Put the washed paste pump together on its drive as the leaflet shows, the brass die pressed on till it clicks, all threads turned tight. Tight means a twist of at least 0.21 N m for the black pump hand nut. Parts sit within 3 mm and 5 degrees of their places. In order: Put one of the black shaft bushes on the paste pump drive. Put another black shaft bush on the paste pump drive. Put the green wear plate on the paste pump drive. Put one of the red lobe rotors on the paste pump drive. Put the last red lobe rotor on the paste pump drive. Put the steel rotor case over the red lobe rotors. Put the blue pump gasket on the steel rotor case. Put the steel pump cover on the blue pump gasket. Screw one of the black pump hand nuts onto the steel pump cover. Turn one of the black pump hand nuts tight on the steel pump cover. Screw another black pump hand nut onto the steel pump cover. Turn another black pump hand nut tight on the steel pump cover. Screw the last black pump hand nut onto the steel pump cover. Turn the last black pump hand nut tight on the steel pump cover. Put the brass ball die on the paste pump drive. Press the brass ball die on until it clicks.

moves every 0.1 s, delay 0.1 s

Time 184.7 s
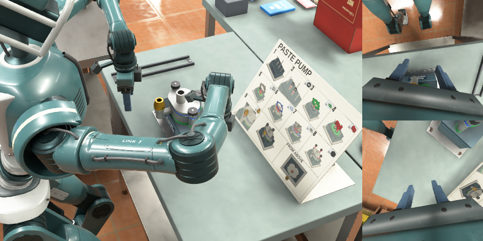C543 R525728473500600500538500593046e507660399 L461729522500600500498500600068e434664591

hold
L500500500500500500500
hold
L500500500
hold
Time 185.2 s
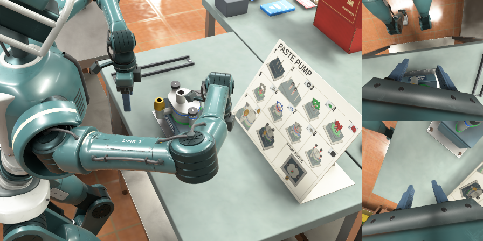C543 R525728473500600500538500593046e507660400 L461728522500600500497500600071e434665591

hold
hold
hold
hold
hold
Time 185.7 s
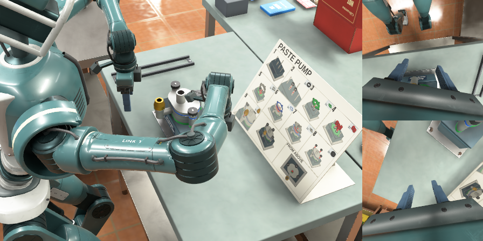C543 R525728473500600500538500593046e507660400 L461728522500600500497500600071e434665591

hold
hold
hold
hold
hold
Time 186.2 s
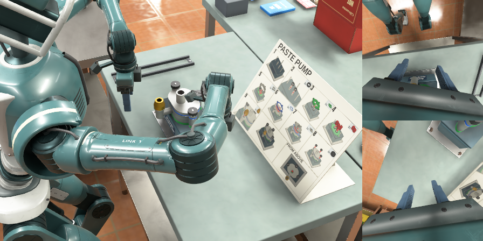C543 R525728473500600500538500593046e507660400 L461728522500600500497500600071e434665591

done
